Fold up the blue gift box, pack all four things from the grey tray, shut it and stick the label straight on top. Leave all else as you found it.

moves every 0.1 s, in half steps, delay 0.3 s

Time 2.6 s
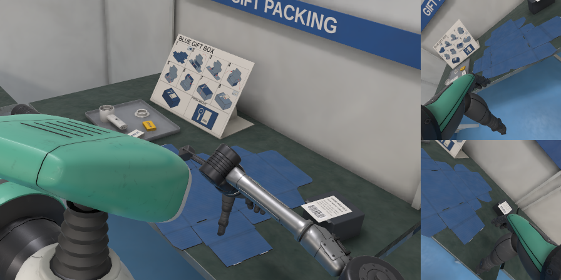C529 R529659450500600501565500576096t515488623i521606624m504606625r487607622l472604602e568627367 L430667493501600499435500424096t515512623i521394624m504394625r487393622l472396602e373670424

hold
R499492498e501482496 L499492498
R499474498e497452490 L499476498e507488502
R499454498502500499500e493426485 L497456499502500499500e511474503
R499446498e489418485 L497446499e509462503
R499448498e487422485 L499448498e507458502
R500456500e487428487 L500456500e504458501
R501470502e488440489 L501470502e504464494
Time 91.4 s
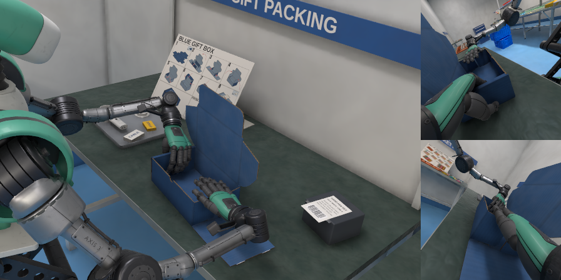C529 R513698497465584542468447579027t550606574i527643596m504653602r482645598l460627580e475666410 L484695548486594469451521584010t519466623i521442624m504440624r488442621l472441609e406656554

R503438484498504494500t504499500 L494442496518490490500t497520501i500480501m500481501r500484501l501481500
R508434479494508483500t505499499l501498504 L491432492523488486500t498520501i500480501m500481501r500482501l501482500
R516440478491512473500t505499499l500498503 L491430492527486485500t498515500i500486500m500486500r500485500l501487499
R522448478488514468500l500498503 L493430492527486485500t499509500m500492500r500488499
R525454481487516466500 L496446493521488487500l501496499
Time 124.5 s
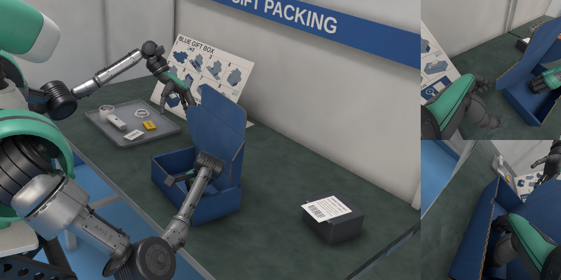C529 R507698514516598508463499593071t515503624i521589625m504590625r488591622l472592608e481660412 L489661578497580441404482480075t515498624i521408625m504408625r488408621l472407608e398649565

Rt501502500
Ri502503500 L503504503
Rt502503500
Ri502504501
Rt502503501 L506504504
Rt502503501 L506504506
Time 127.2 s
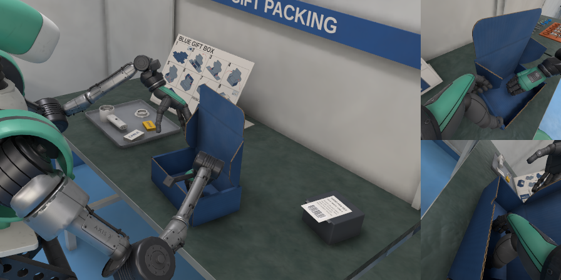C529 R507698514517598508463499593071t514502624i520588625m504589625r488591622l472592608e481661412 L487661550498581441404483480073t515498624i520411626m504408625r488408621l472407608e392660558

R503516497 L496502508
R503476497t501502501i501502500m500501500l500501500 L474500523i501496500
R501436496496502501500t501499501i501503500m500503500r500502500l500502499 L452498541
R498408494498508501500t501497500i501503500 L438494547i500497500
R494414487499516503500m500503500 L436490542502502499500
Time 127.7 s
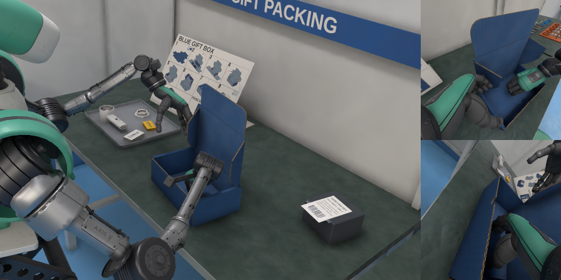C529 R507698514516598508463499593070t514504624i520589625m504589625r488591622l472592608e481661412 L486661551498581441404483480074t515498624i522410625m504408625r488408621l472407608e392660558

R494430481500526506500 L444492529504502499500i499501500
R494446475501534508500t500499500 L456494514506504500500
R491458467499538509500 L467498502512508498500
R488464462499536509500 L477500493520512496500
R486468458499536509500 L486500488524514496500
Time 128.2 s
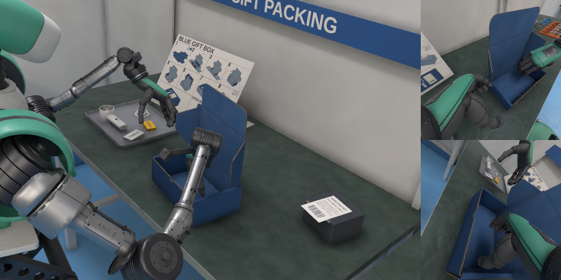C529 R506678511514599505477498597076t515502624i521592626m504593625r488592622l473591609e485656410 L471660561498582442403484480075t515498624i522407625m504408625r488408621l472407608e381660561

R486470456501536508500 L491500486528514495500
R489474453501536508500 L493500485528514495500
R493476452499536509500 L493500483528514495500
R499478450499536509500 L493500485527514493500
R506478448499534509500 L491500486527514493500
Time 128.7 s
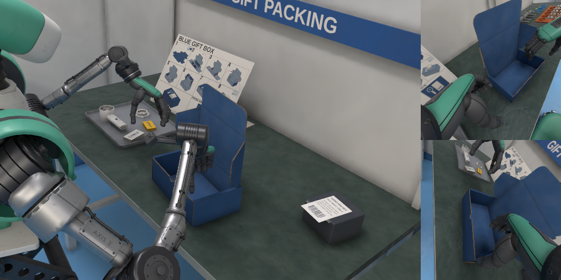C529 R503669500507600501511498599076t515501624i521592626m504593625r488592622l473591609e484656401 L467660559496592460401491488075t515498624i521408625m504408625r488408621l472407608e375659563

R518478438500526506500 L491500486527516493500
R532480429499518504500 L491500486528516495500
R548480419 L493502483528514495500
R550484427 L493502485525512494500
R532490456
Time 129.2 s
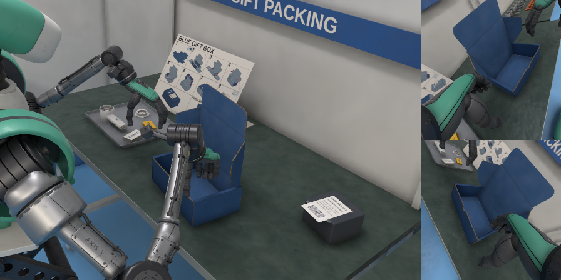C529 R504663487501600500537499593076t515501624i521592626m504593625r488593622l473591609e482654390 L465660557498598483400497499075t515498624i521408625m504408625r488408621l472407608e371658564

L499500498504502499500
hold
hold
hold
R499500498
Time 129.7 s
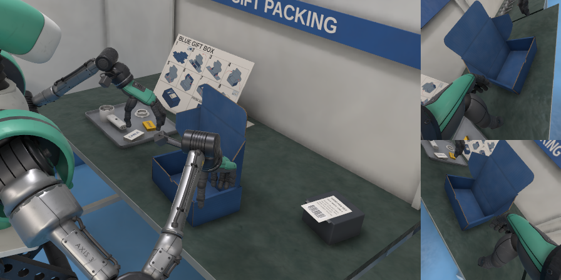C529 R513660473500600500541500591076t515501624i521592626m504593625r488593622l473591609e480649379 L464660555501600500400501507075t515498624i521408625m504408625r488408621l472407608e369657564

R497500497 L497498499
R497498497 L495498497
L495498497
hold
hold
hold
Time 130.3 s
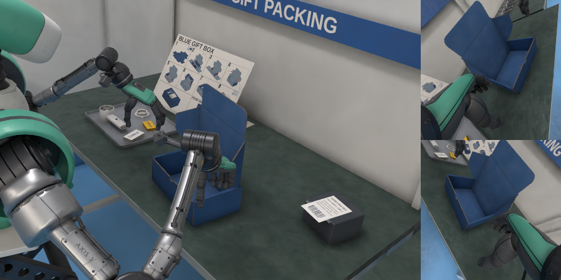C529 R512660473500600500541500591076t515501624i521592626m504593625r488593622l473591609e480649379 L463660554501600500400501507075t515498624i521408625m504408625r488408621l472407608e368657564

B499501501
B497507505
B493515510
B490523515
B486529519
B483536523
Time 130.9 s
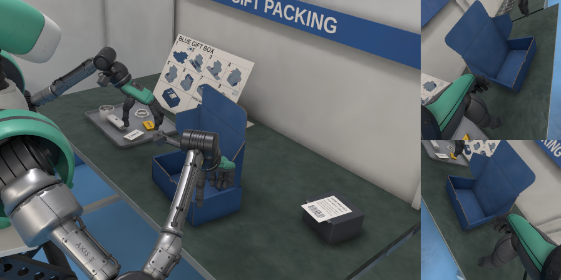C529 R512660473500600500540500592076t515501624i521592626m504593625r488593622l473591609e479649380 L462660555500600500400500506075t515498624i521408625m504408625r488408621l472407608e367657565

B481541527
B479544530
B478546532
B477548532
B477548532
